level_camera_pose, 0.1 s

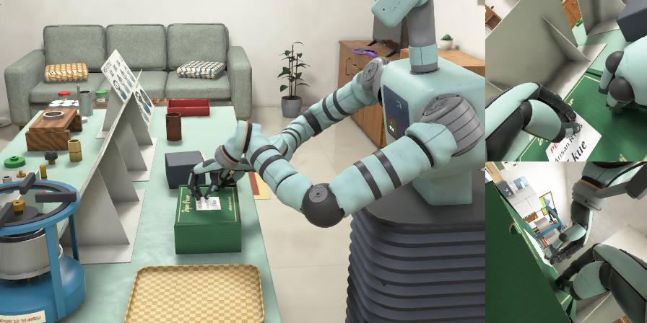R -67 606 1403, -64 72 -27, -54 -68 -50, 0, tips 8 41 101, 15 41 104, 6 37 56. L -103 599 1344, -10 99 5, 98 11 -15, 6, tips 14 -31 104, 18 -48 105, 3 -50 106. Base. Camera 1468, 0 35 94, 100 0 0
R483651601436572473446432450000t500500500i500500500m500500500 L474650586490599505598511485006t500500500i500500500m500500500 B500500500

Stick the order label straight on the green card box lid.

R483652601436572473445433450000t505500500i500496499m500500502 L479651586490599505598511485002t500496499i500503499m500503499
